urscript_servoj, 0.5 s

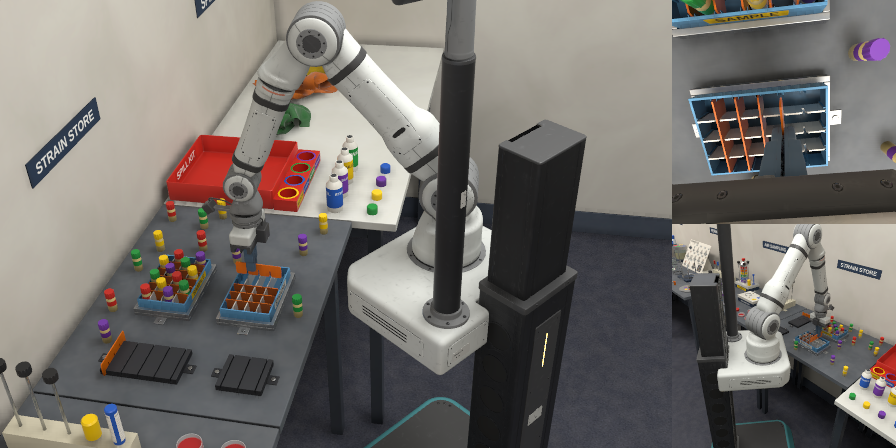R joints -39 34 124 -2 22 5, 396 272 83, 2 0 -100, 58 -81 1, 1. Torso joints 532. Base. Camera -846 1051 1190, 63 -52 -57, -66 -75 -4
servoj([-0.6869, 0.5896, 2.1614, -0.0301, 0.3779, 0.0904])
rq_move(253)
set_torso([0.532])
set_base([0.000, 0.000, 0.0000])

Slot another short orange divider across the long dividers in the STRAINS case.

servoj([-0.6814, 0.6228, 2.1490, 0.0017, 0.3665, 0.0503])
rq_move(255)
set_base([0.000, 0.000, 0.0001])
